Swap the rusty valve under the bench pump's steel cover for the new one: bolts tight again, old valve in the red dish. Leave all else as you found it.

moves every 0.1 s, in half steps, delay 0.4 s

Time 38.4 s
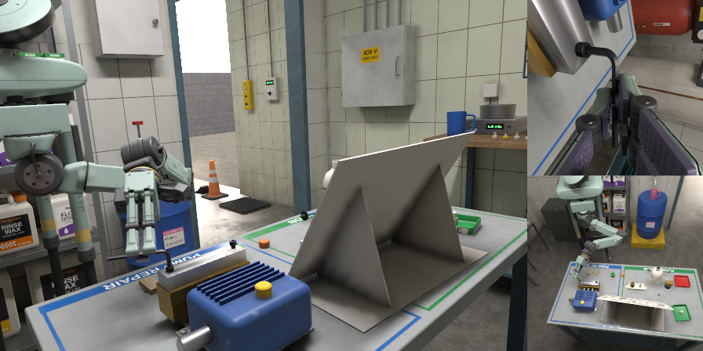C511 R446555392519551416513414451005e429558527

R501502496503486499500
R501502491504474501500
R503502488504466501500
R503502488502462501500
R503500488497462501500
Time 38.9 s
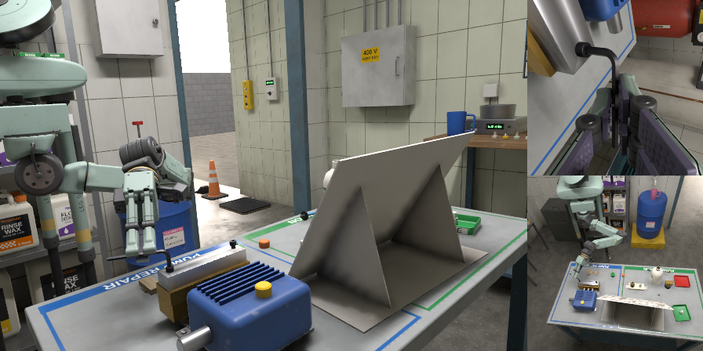C511 R446555392520551416513414451005e429558527

R504500491496472499500
R503500495497480501516
R501500498498490499500
hold
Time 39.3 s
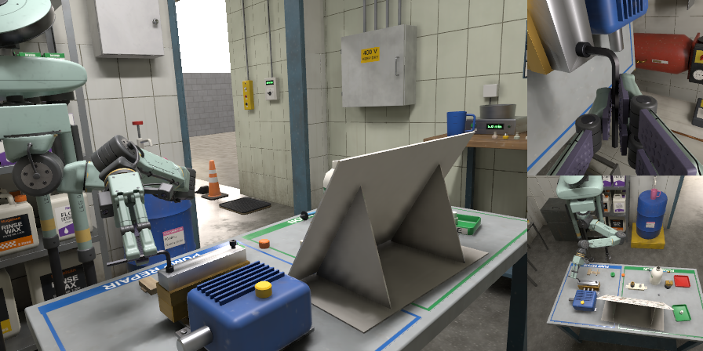C511 R446555390538553424524415453005e433556520

hold
hold
hold
hold
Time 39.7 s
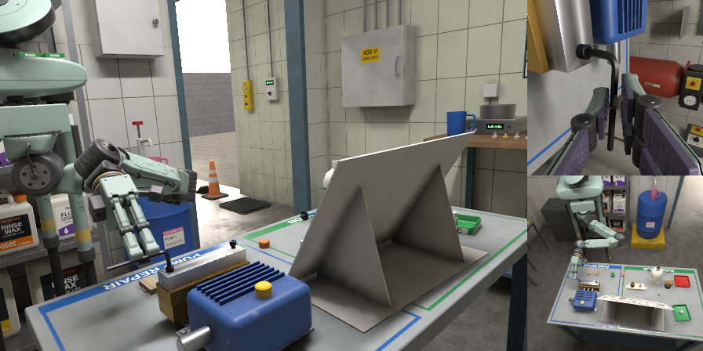C511 R447555389550551430530414459014e434556514

hold
hold
hold
R494494508
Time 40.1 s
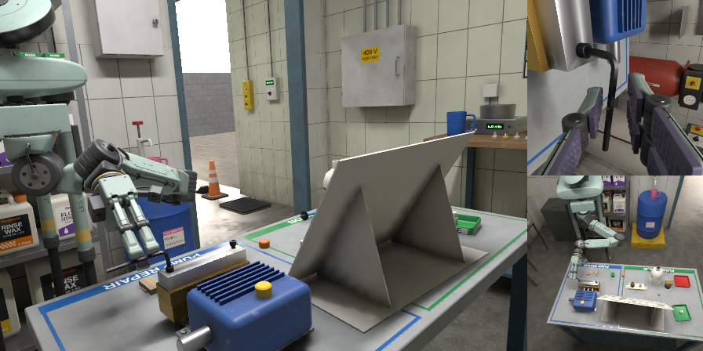C511 R447555388550551430530414459022e434556514

R488488518502500501500
R479486524515502506500e508454503
R473490525532506510478
R469496520550510515500
R473506515563512521500
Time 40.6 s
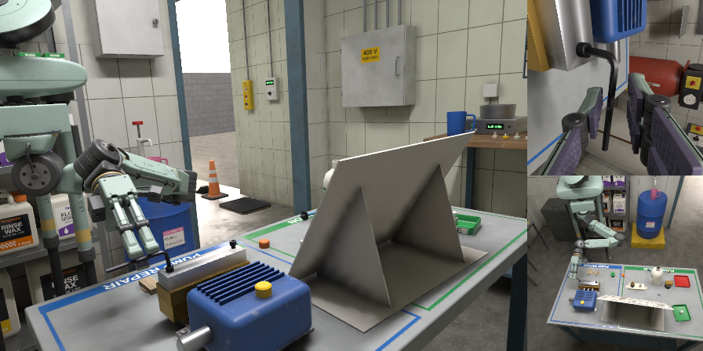C511 R446555389550551430530414459022e434556514

R482514505570516526500
R493518500569518527500
R499518494556516524500
R500514493539512517500
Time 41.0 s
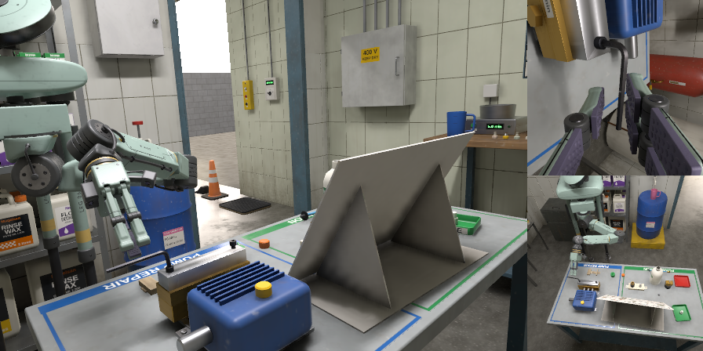C511 R442553394544567440533426442016e437543513

R502510479522506510500
R505502465508502503500
R510502453
R519500450
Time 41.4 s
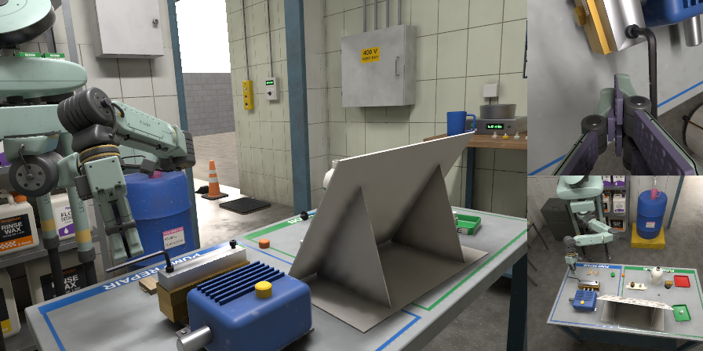C511 R439556394527591469534461414000e439528496

R539498447
R559498446
R583500460
R599500483
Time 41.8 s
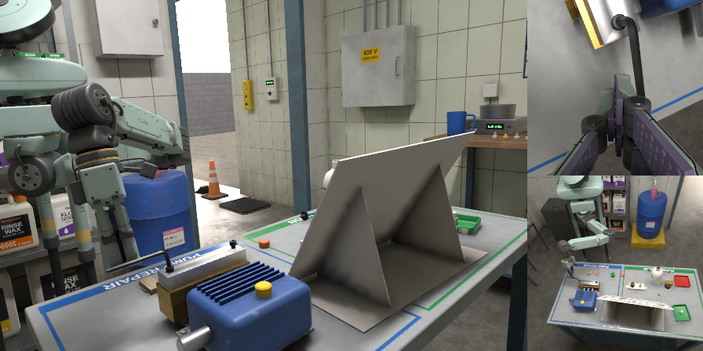C511 R440557388519596482533476409000e438525485

R603498519
R595498552
R571500584
R538502601
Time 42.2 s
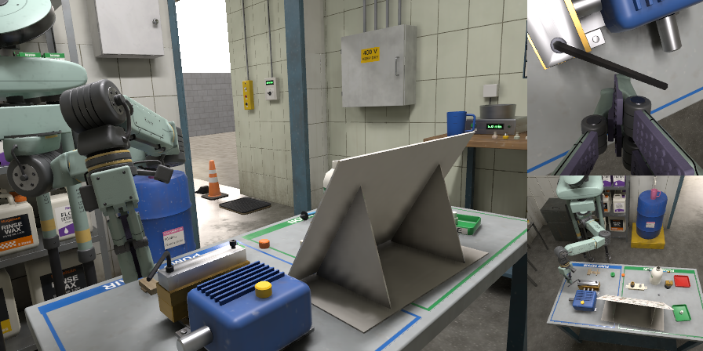C511 R451557378519596482533476408000e437523476

R497500604e507516599
R461500597e501518598
R428500577e497516583
R407502548
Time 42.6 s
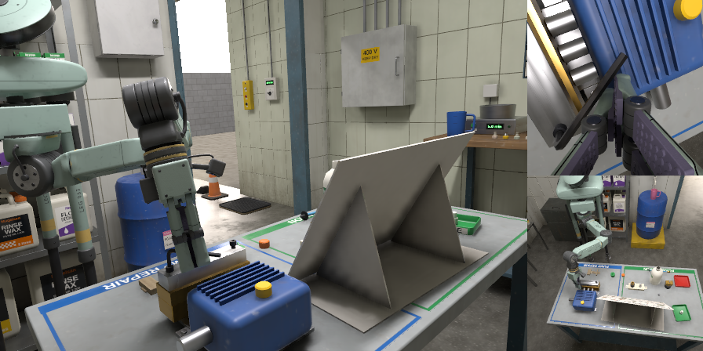C511 R470557387519596482533476409000e438524482

R397502510
R396500475
R412500438
R436500413
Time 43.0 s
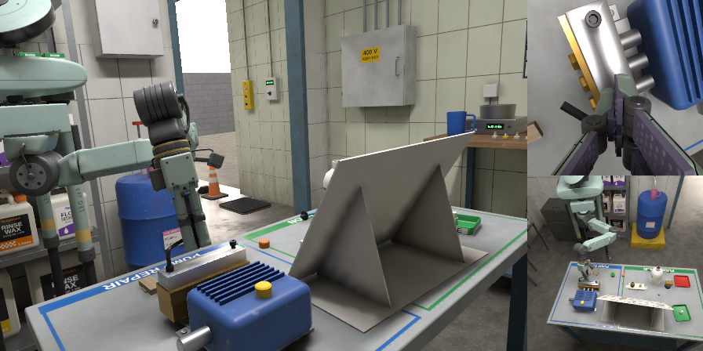C511 R464557406520596480532475409000e438527502

R473500397
R510500396
R547498409
R577498426
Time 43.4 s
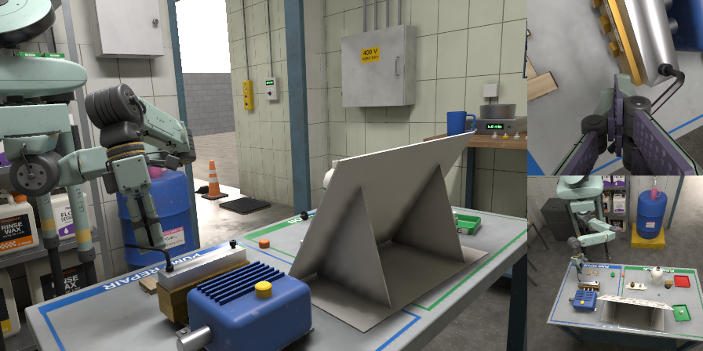C511 R444557403521596481532475409000e438526500

R598498463
R607498495
R603498536
R585500567e511514551
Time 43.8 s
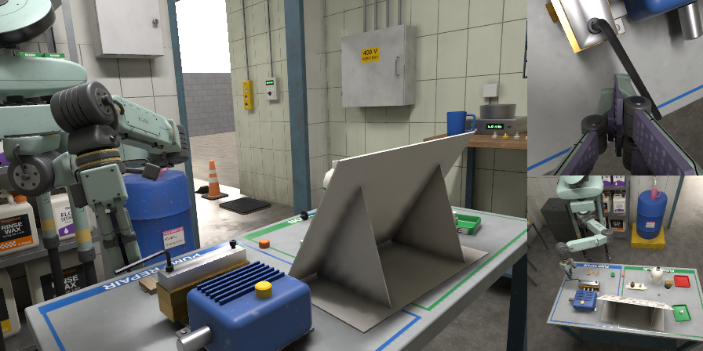C511 R444557382520596482533476409000e437523480

R558500595
R520500606
R480500605
R446500589
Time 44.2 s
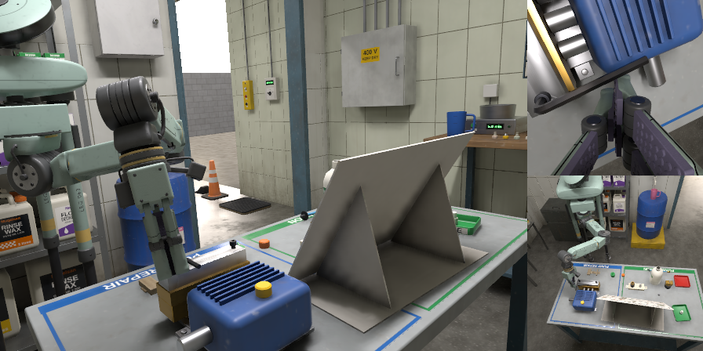C511 R463557380519596482533476408000e437522477

R417502562
R401502532
R394502493
R399500460
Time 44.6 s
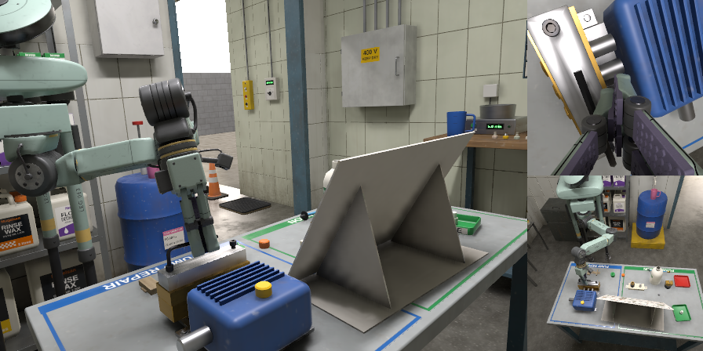C511 R469557400520596481532475409000e438525496

R424500431
R451500419e504492413
R480500419
R497500430
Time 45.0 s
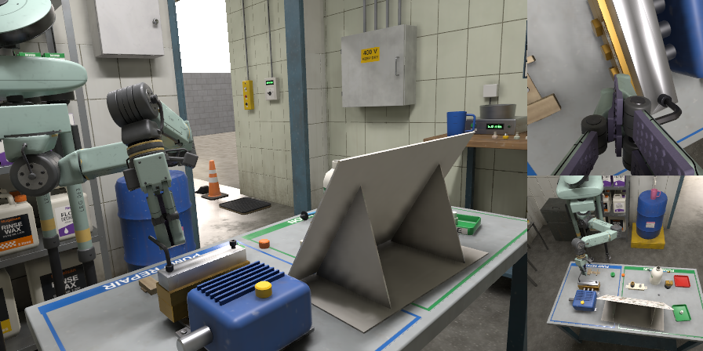C511 R454557408521596480532474409000e438526505

R509500448
R512498465
R511500481
hold
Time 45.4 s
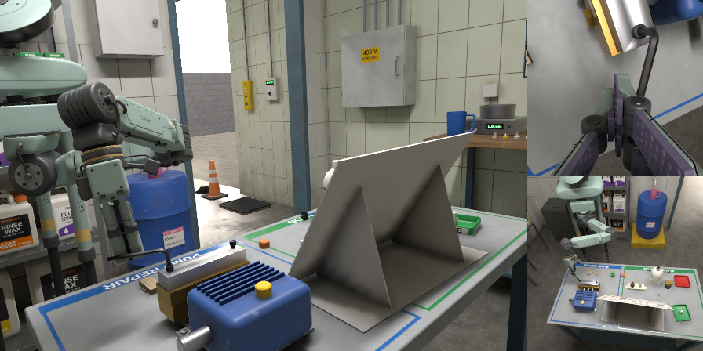C511 R440557394520596481532476409000e438524490

hold
hold
hold
R506500492
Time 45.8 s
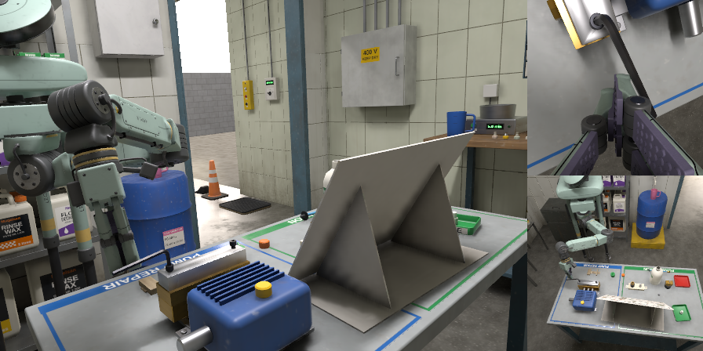C511 R442557384520596482533476409000e438523482

R515498481
R529498471
R544500467
R565500472
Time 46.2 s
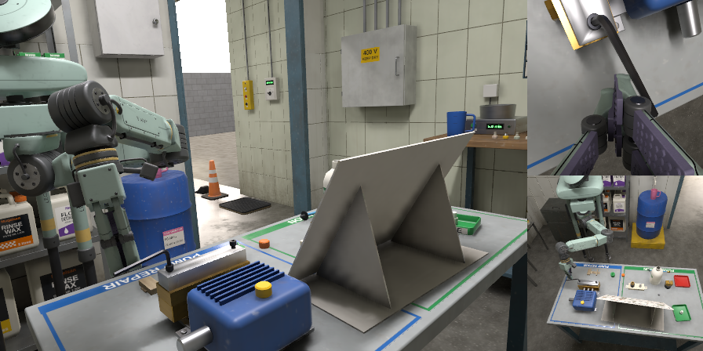C511 R442557384520596481533476409000e438523482

R581500485
R595498514
R598498545
R575498578
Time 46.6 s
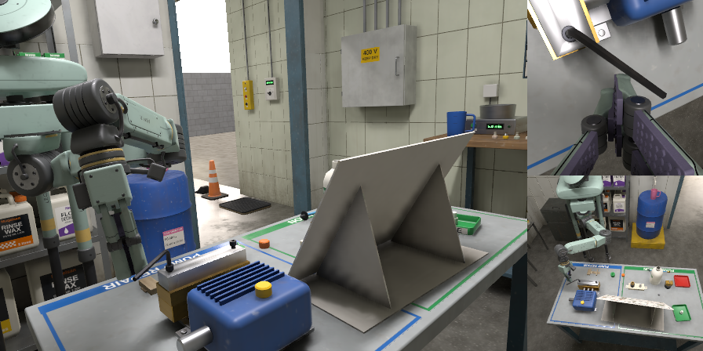C511 R447557379520596482533476409000e437522478

R546500599
R503500606
R466500603e502518600
R427500583e496514587
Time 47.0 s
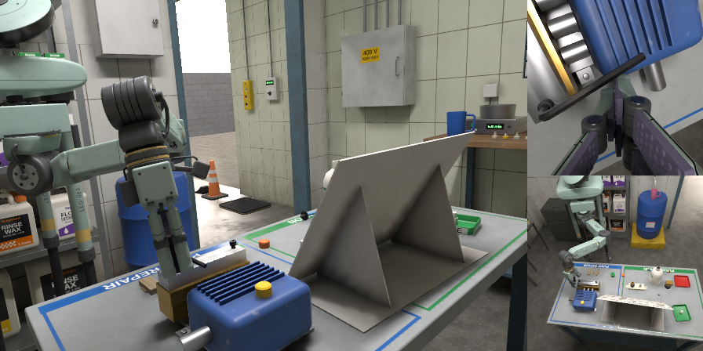C511 R465557381519596482533476409000e437522478

R402502555502500501500e494506562
R388502511e498498518
R391502472
R411502432
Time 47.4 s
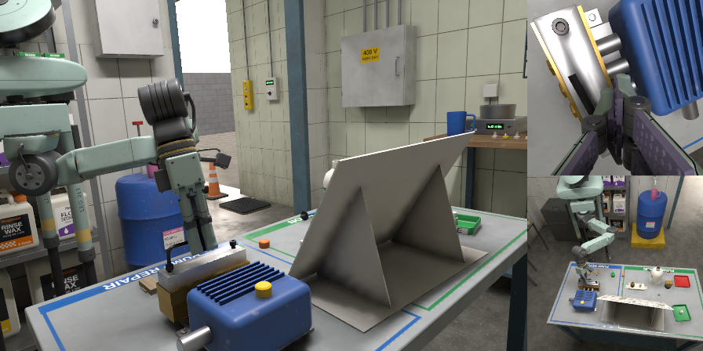C511 R468556401520596481532475409000e438525498

R439500405
R480498390
R518498391
R559498410
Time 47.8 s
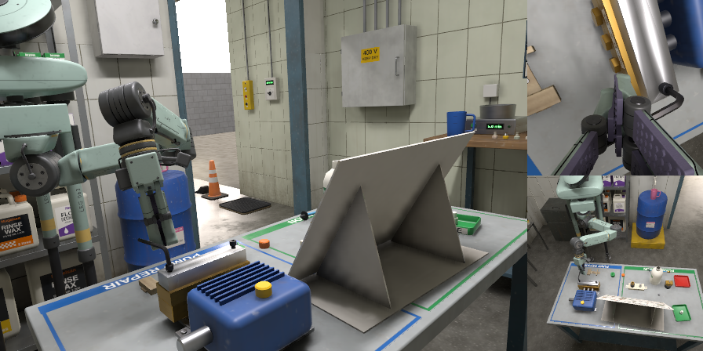C511 R451556407521596481532475409000e438525504

R588498434
R608500477
R612500513
R595500555
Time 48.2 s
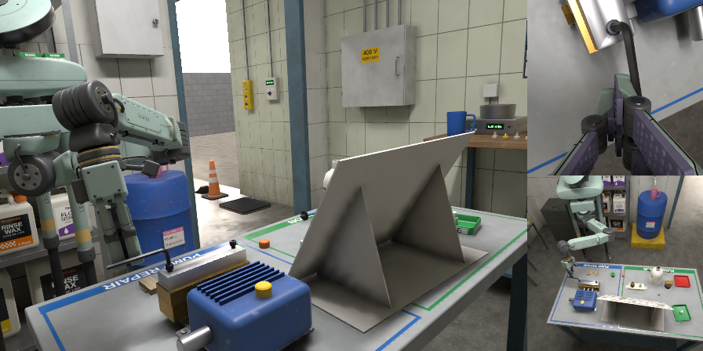C511 R442556386520596482533476408000e437521484

R574498584
R535498606e511516597
R495500610
R454502599
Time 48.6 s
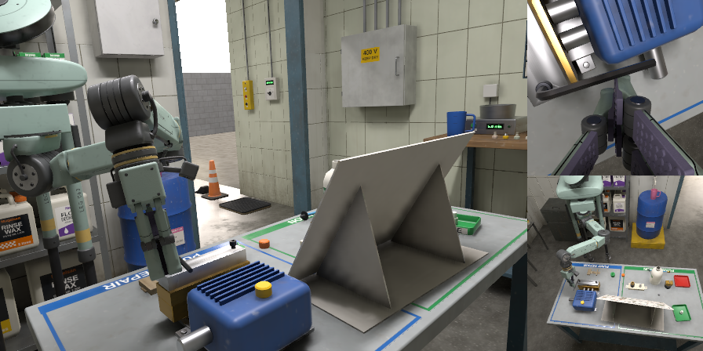C511 R461556379519597482533477408000e436521476

R421502577
R396500538
R390500502
R400500459
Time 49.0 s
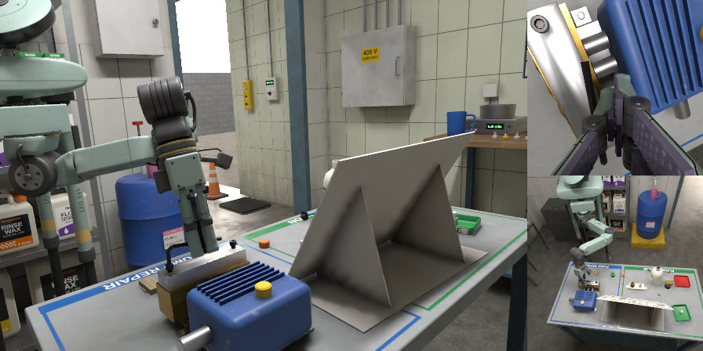C511 R470556395520596481532476409000e438524494

R415502425
R450500399e503488396
R489500388
R533498394
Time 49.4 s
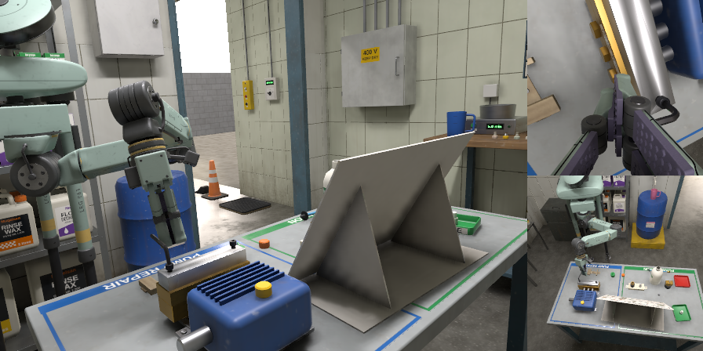C511 R452556408521596481532475409000e437524506

R567498412
R595498449
R611500483
R611500529
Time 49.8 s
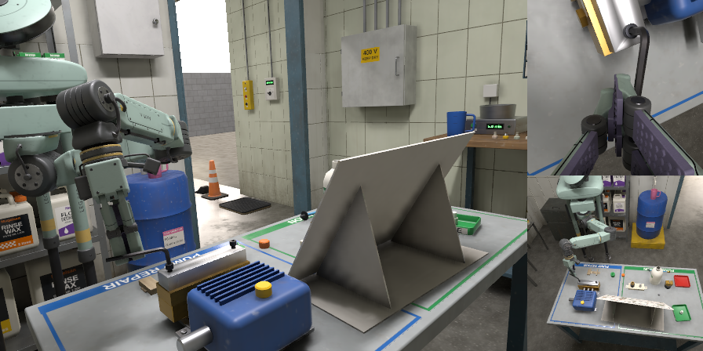C511 R441556390520596482533476409000e438521487

R593500563
R563500596
R525500609
R481500606
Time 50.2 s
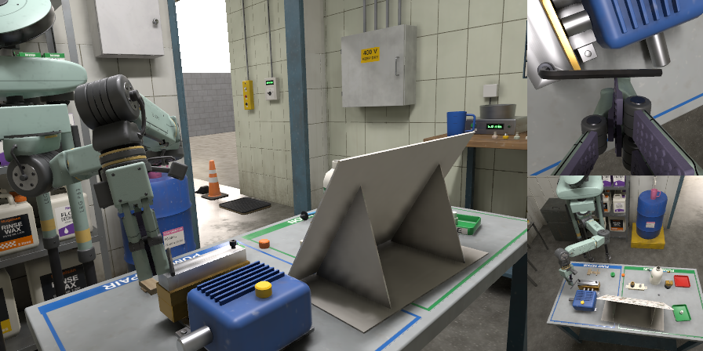C511 R458556378519597482533477408000e436520475

R446500597e498514603
R411500563e496512570
R395500533
R395502494
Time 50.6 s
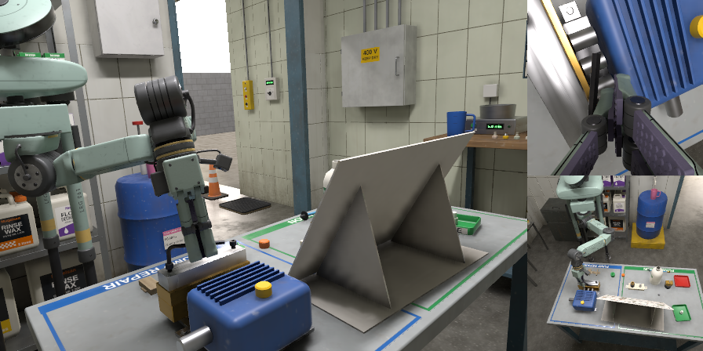C511 R470556394520596481532476409000e438522490

R410500465
R433500445
R456500441
R479500445
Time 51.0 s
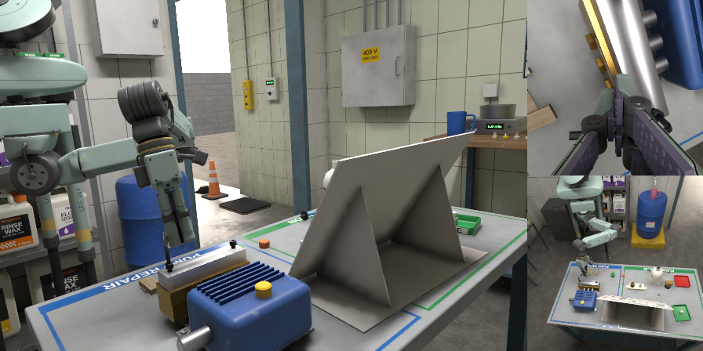C511 R456556408520596481532475409000e437524506

R495500451
R505500460
R509500465
R512500472
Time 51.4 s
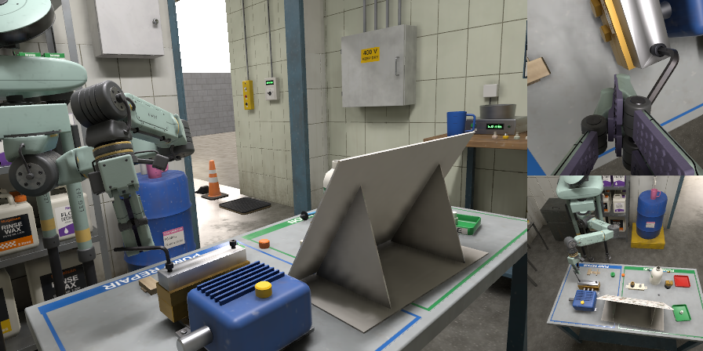C511 R441556399520596482532476409000e438521497

R512500475
R513500480
R511498483
hold
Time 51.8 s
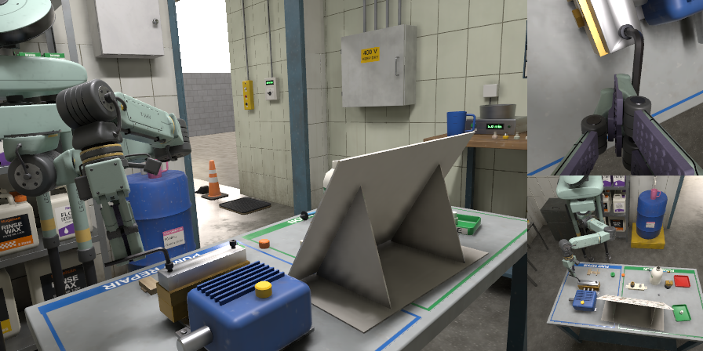C511 R441556391520596482533476409000e438520489

R502500497
hold
hold
R497496505
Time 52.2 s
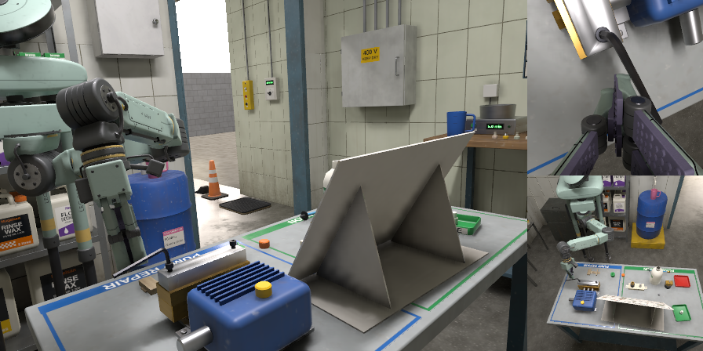C511 R444556386520596482533476409000e437520485

R494490508498498499500
R492486512492490490500
R493486510484482482500
R496488507474474470500e501498534
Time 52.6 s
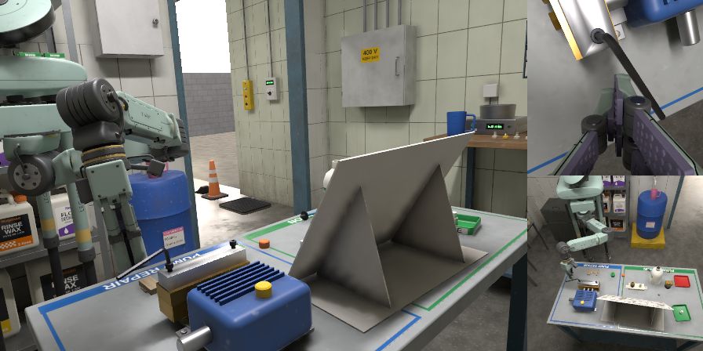C511 R444556386520596482532476409000e437520484

R501492503464466464522e499496533
R502496497457464461500e500502529
R505496496454464461500
R503498495453470463500
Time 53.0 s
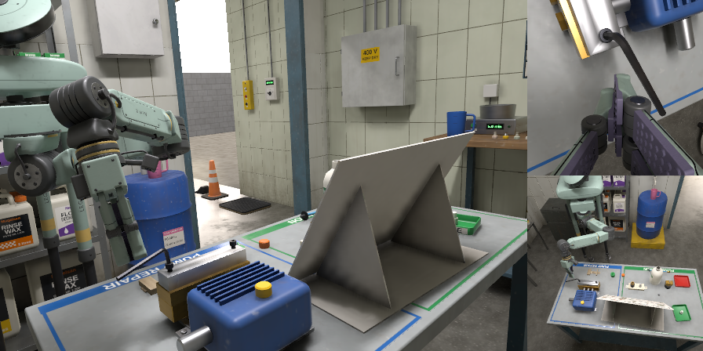C511 R443554387527594478536469412000e437518488

R503500495453474466500
R502500497461482476500e507542497
R502498497474488485500e508554491
R501500498488494492500
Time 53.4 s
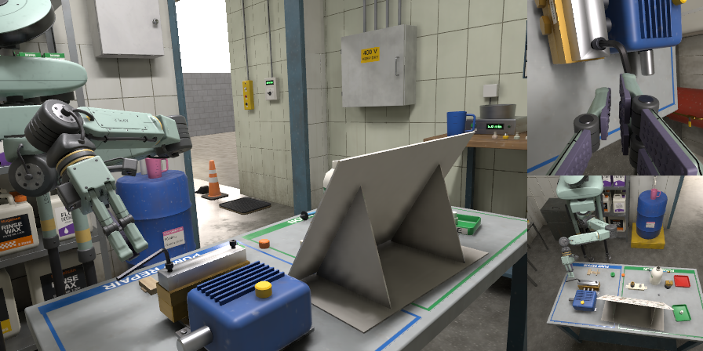C511 R443552387553577466542441432007e437518494

R500500500495498497500
hold
R500500500
R501500498500500500494
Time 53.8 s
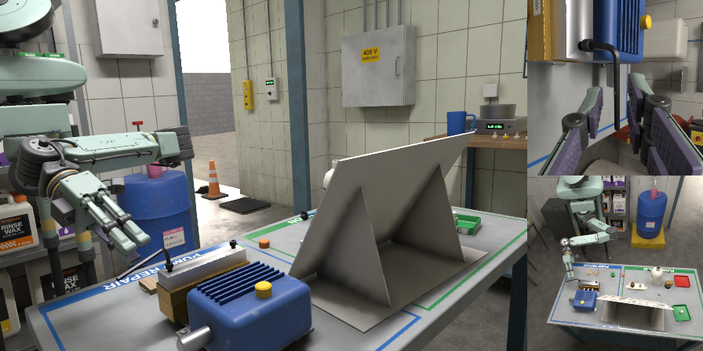C511 R444552387574551457536415461022e439526494

R504504498
R509506497503500499500
R516510491
R518512488
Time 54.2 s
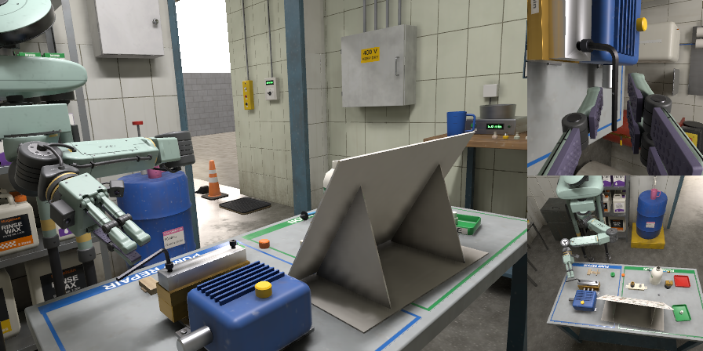C511 R444552387575549456535414464022e439527494

R517512490
R512508493501500498500
R507504497
hold
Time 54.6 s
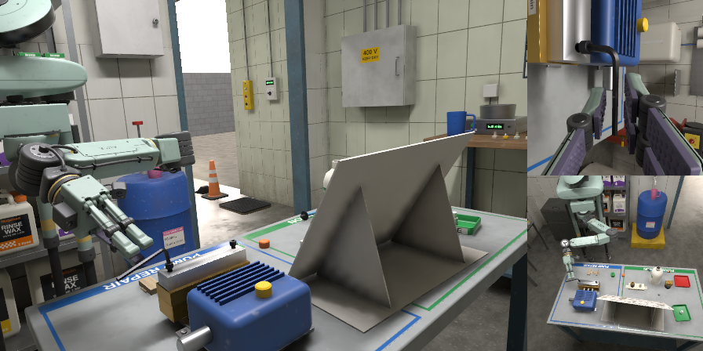C511 R445553386575550457535414463016e439528494

hold
R500500500500498500484
hold
hold
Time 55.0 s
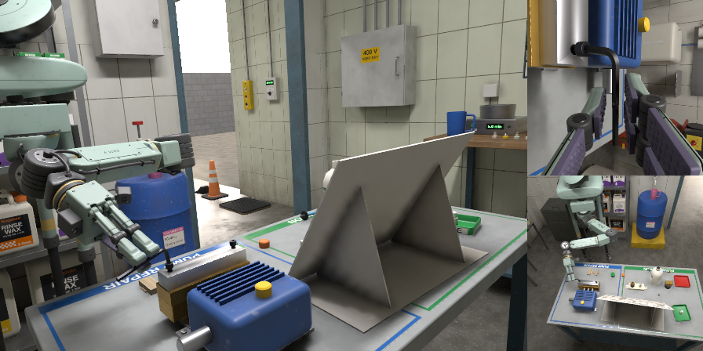C511 R448555384576549457535414462016e439529493

hold
hold
hold
hold
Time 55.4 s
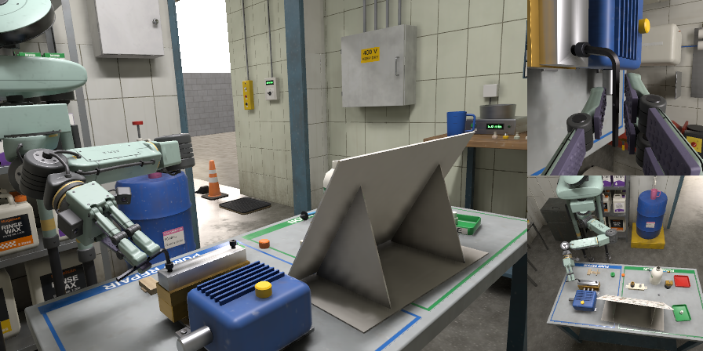C511 R448555384576549458535414462016e439529492

hold
hold
hold
hold
hold
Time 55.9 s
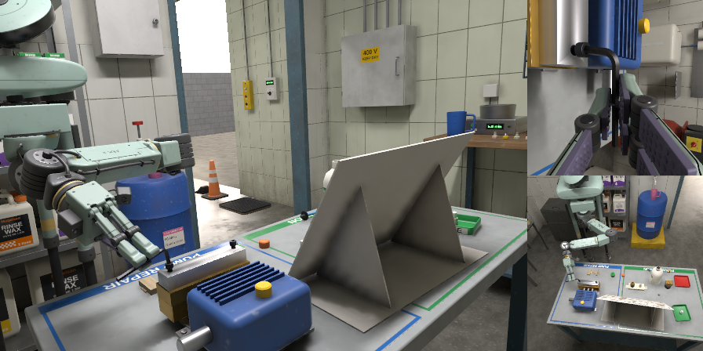C511 R448555384576549458535414463006e439529492

hold
R501498503495500504500
R501494503491500506500
R502490504486502510500e501538520
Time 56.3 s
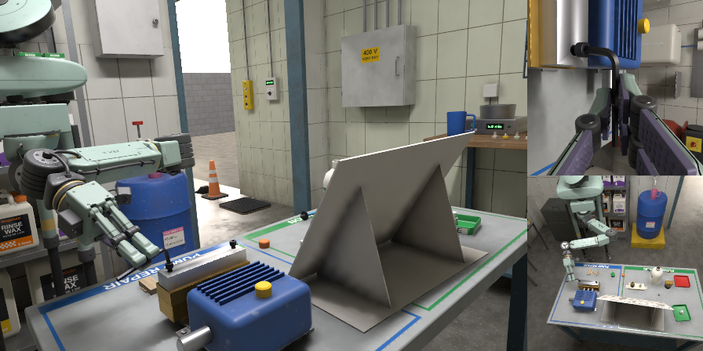C511 R448555384576549458535414463005e439529492

R504486505486500510500e503554517
R502480504490500508500e502538511
R502472501492500504500
R500472500
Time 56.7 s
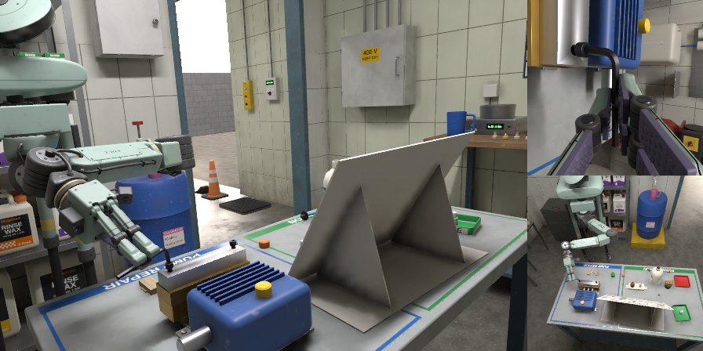C511 R448554384575550456537414465005e439530494

R500478500
R500488500
hold
hold
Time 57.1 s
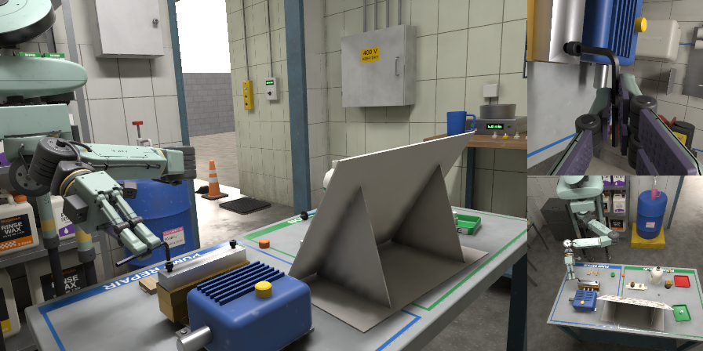C511 R449550385572550452542414472005e439537496

R498500506508506496500
R498498513518512491500
R497496522533522486500
R494498530547532481500
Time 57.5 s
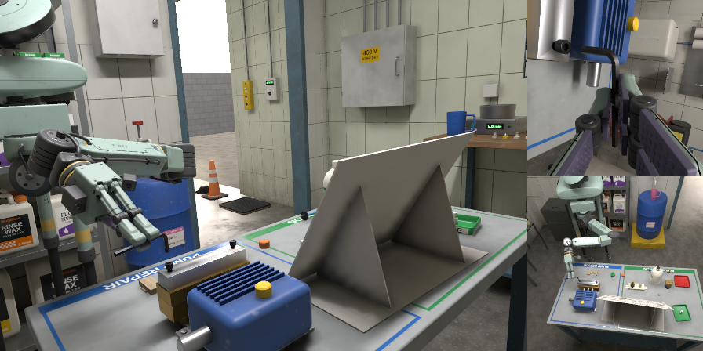C511 R449548385572550452542414472005e439536496

R494496534553540478500e489436548
R494496537555544477500
R494496537555544477500
R493498539555546477500
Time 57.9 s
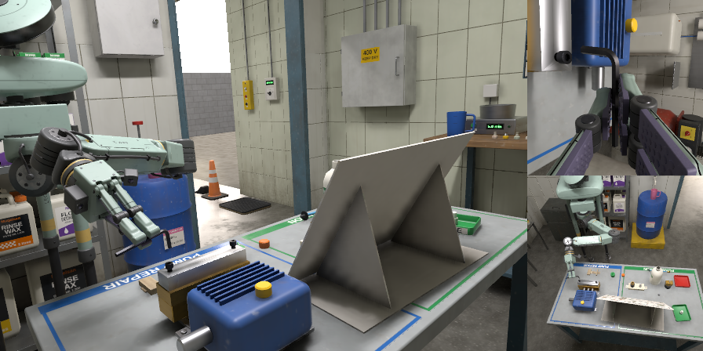C511 R448547388571552452534416459005e439532499

R494496537552546477500
R494496537552548477500
R494496537551552474500
R491496538550552476500
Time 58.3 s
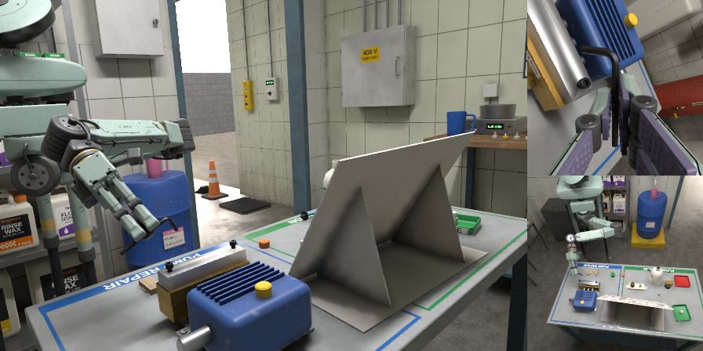C511 R447547394566558453508432427005e436520509

R494498537549552478500
R494504537546552478500
R496514538546556478500
R493526539545556477500e484506538
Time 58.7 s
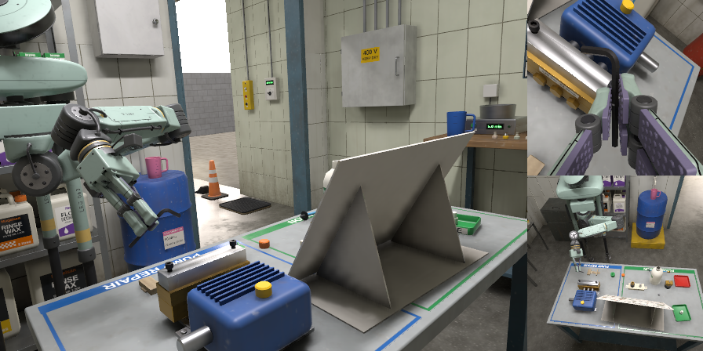C511 R446546403560565454466469411005e431511518

R494536537545556477500e494526534
R494542537542556478500e492526533
R494544537543560479500
R493544539542560478500
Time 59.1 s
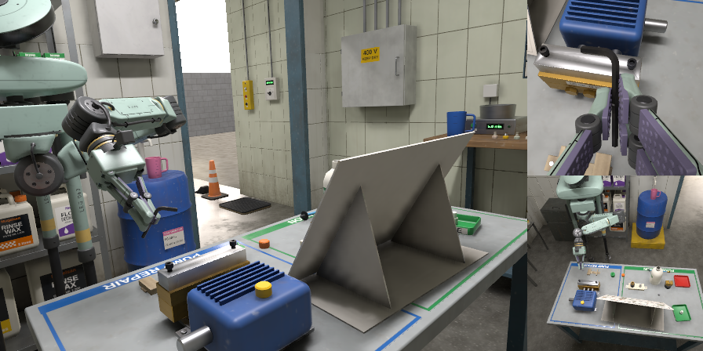C511 R444547410554571455432505426005e426506527

R493544539539560478500
R493544539538562480500
R494542537537562481500
R494542537535564480500
